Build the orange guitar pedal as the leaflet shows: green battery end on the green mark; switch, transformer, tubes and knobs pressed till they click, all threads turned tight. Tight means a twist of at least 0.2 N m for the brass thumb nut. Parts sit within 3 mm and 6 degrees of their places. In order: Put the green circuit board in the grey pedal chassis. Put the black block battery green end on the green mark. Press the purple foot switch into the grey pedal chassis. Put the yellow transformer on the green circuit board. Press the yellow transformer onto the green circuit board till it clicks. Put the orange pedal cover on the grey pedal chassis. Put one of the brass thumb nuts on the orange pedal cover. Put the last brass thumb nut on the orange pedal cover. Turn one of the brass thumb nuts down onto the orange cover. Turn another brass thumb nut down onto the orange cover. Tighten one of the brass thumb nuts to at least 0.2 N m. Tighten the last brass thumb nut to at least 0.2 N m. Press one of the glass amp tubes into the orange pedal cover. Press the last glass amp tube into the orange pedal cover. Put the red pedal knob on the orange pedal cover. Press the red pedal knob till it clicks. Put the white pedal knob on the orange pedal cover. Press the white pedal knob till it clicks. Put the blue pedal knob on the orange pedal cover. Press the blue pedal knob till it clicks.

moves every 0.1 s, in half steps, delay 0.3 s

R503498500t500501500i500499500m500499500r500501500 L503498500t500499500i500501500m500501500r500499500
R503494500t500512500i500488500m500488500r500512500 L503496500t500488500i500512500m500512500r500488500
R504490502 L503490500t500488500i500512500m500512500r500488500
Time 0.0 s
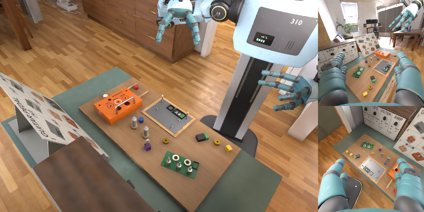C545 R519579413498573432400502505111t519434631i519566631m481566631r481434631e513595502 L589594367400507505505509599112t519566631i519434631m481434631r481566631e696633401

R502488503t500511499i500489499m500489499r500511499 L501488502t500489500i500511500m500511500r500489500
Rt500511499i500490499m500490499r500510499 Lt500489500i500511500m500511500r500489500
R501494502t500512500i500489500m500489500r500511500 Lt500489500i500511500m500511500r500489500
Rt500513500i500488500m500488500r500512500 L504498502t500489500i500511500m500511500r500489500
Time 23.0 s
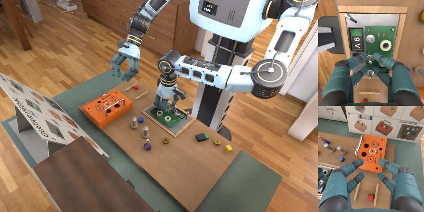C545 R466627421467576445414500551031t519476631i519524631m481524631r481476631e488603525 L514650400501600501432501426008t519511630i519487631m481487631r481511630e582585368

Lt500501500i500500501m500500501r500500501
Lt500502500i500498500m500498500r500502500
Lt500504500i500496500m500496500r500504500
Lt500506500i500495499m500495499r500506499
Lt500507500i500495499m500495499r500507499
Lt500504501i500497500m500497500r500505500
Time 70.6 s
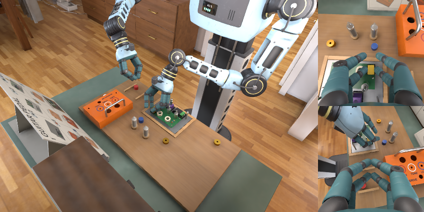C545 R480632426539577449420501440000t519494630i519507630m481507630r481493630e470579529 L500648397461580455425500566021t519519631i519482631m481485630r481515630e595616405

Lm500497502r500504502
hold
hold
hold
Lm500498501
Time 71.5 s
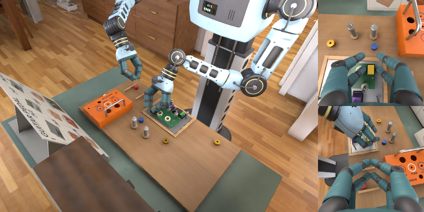C545 R480632426539577449420501440000t519494630i519507630m481506631r481493630e470579529 L500647397461580455425500566025t519520631i519480631m481481631r481521631e595616405

hold
hold
L503474500500502500500
L507452499500510500500t500501500
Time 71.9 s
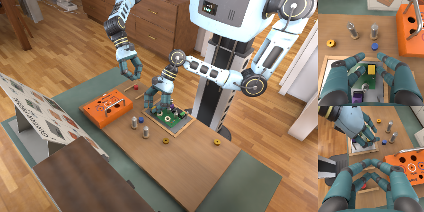C545 R480632426539577449420501440000t519494630i519507630m481506631r481493630e470579529 L500648397461580455425500566025t519520631i519480631m481479631r481521631e595616405

L518438496500532503500e526496459
L531440491498558504500e558492432
L541456488497578505500e586484412
L549470487495590507500e602472403
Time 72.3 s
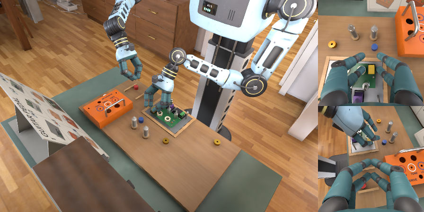C545 R480632426539577449420501440000t519494630i519507630m481506631r481493630e470579529 L500645397460580455426500567025t519520631i519479631m481478631r481521631e595616405

L551482488496594508500e608458401
R503500498 L551490488499596508500m500501500e605442400
R513502485 L553494489501596507500e596428402
R530508467 L553498486502596509500
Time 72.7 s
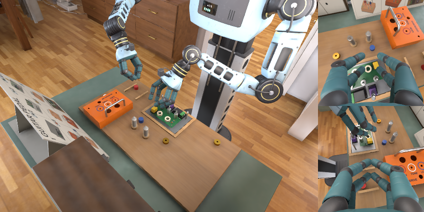C545 R480632426539576449420501440000t519494630i519507630m481506631r481493630e470579529 L505637396445578471454500589026t519521631i519479631m481478631r481521631e607614393

R550514441 L555504485503594508500
R568520419 L554510481505592509500
R580524401 L548522480506584508500
R585526395 L542536482506574508500
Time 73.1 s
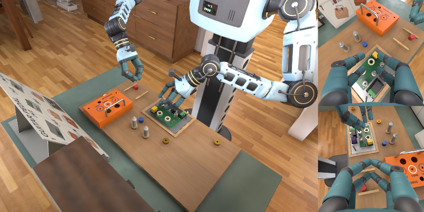C545 R481633425539576449420500440000t519494630i519507630m481506631r481493630e470581528 L512636395436577498499501600026t519521631i519479631m481479631r481521631e623605378

R583526402 L527544486505550506500
R573526415i500496499 L517546492504528505500
R555524437 L509534498
R538522458
